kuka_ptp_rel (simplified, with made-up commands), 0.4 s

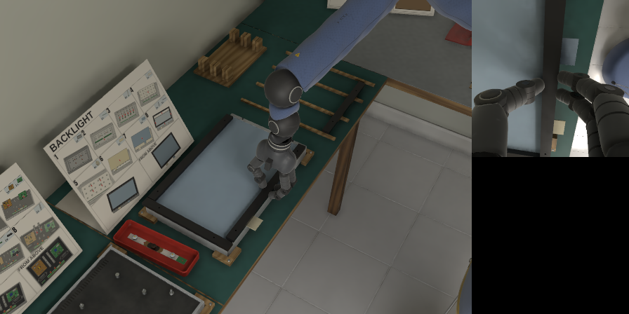R joints 88 32 -113 107 -65 -15 -17, 707 -122 72, 10 1 -99, -99 0 -10, 17, tips 0 -21 175, 15 19 177, -15 19 177. Torso joints 811. Base. Camera 233 793 1304, 36 -57 -74, -84 -54 0

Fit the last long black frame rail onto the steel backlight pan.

PTP_REL {A1 -0.09, A2 -0.38, A3 -0.12, A4 -0.09, A5 -0.30, A6 -0.45, A7 0.84}
GRIP(2.5)
